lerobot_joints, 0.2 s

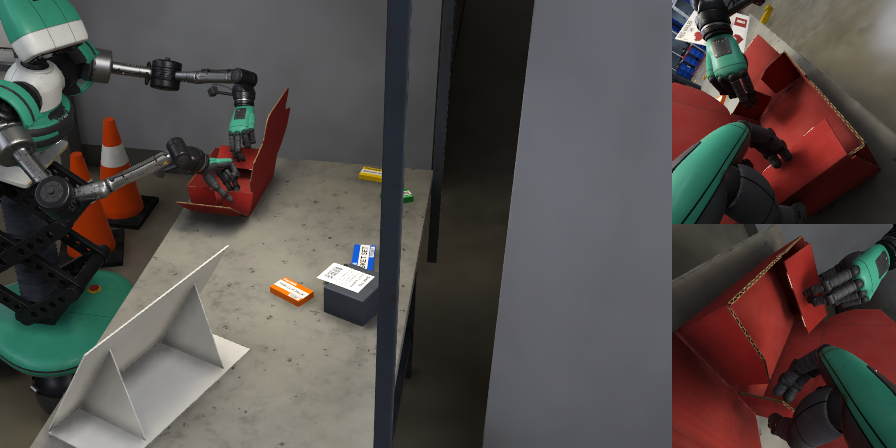R joints 68 34 -41 84 71 -63 -68, 683 -129 846, 55 -4 -83, 6 100 0, 18, tips 14 30 124, 22 63 125, 6 64 125, -10 42 58, -22 41 53. L joints 85 28 -56 64 93 -78 -66, 654 100 858, 17 -1 -98, 2 100 -1, 47, tips 15 -15 124, 24 -77 125, 6 -77 125, -10 -40 66, -21 -39 59. Torso joints 153. Base. Camera 1364 -2209 2071, -16 84 -52, 98 18 0
{"right_j1.pos": 67.6, "right_j2.pos": 33.7, "right_j3.pos": -41.4, "right_j4.pos": 83.5, "right_j5.pos": 71.3, "right_j6.pos": -63.3, "right_j7.pos": -68.4, "right_grip.pos": 19, "right_thumb_x.pos": 13.9, "right_thumb_y.pos": 29.8, "right_thumb_z.pos": 124.0, "right_index_x.pos": 22.1, "right_index_y.pos": 62.6, "right_index_z.pos": 125.3, "right_middle_x.pos": 6.2, "right_middle_y.pos": 63.6, "right_middle_z.pos": 124.5, "right_ring_x.pos": -10.0, "right_ring_y.pos": 42.3, "right_ring_z.pos": 57.5, "right_little_x.pos": -21.9, "right_little_y.pos": 40.5, "right_little_z.pos": 53.2, "left_j1.pos": 85.2, "left_j2.pos": 27.6, "left_j3.pos": -56.0, "left_j4.pos": 64.2, "left_j5.pos": 92.6, "left_j6.pos": -78.3, "left_j7.pos": -66.0, "left_grip.pos": 49, "left_thumb_x.pos": 14.8, "left_thumb_y.pos": -15.1, "left_thumb_z.pos": 124.2, "left_index_x.pos": 23.7, "left_index_y.pos": -77.5, "left_index_z.pos": 125.1, "left_middle_x.pos": 6.0, "left_middle_y.pos": -77.4, "left_middle_z.pos": 125.2, "left_ring_x.pos": -9.6, "left_ring_y.pos": -40.1, "left_ring_z.pos": 65.6, "left_little_x.pos": -21.3, "left_little_y.pos": -39.5, "left_little_z.pos": 59.2, "t1.pos": 153.1, "forward.pos": 0.0, "left.pos": 0.0, "turn_left.pos": 0.0}

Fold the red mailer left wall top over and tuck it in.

{"right_j1.pos": 66.0, "right_j2.pos": 38.0, "right_j3.pos": -39.6, "right_j4.pos": 94.8, "right_j5.pos": 68.4, "right_j6.pos": -65.3, "right_j7.pos": -55.1, "right_grip.pos": 52, "right_thumb_x.pos": 14.9, "right_thumb_y.pos": 12.2, "right_thumb_z.pos": 124.1, "right_index_x.pos": 23.1, "right_index_y.pos": 81.8, "right_index_z.pos": 125.2, "right_middle_x.pos": 6.2, "right_middle_y.pos": 81.2, "right_middle_z.pos": 124.6, "right_ring_x.pos": -10.0, "right_ring_y.pos": 40.2, "right_ring_z.pos": 61.7, "right_little_x.pos": -21.5, "right_little_y.pos": 39.7, "right_little_z.pos": 57.0, "left_j1.pos": 85.1, "left_j2.pos": 27.6, "left_j3.pos": -56.1, "left_j4.pos": 64.1, "left_j5.pos": 92.6, "left_j6.pos": -78.3, "left_j7.pos": -66.0, "left_grip.pos": 48, "left_thumb_x.pos": 14.9, "left_thumb_y.pos": -16.2, "left_thumb_z.pos": 124.1, "left_index_x.pos": 24.0, "left_index_y.pos": -76.7, "left_index_z.pos": 125.1, "left_middle_x.pos": 6.0, "left_middle_y.pos": -77.6, "left_middle_z.pos": 125.3, "left_ring_x.pos": -9.7, "left_ring_y.pos": -40.1, "left_ring_z.pos": 65.3, "left_little_x.pos": -21.1, "left_little_y.pos": -39.5, "left_little_z.pos": 58.8, "t1.pos": 153.2, "forward.pos": -0.1, "left.pos": 0.1, "turn_left.pos": 0.0}
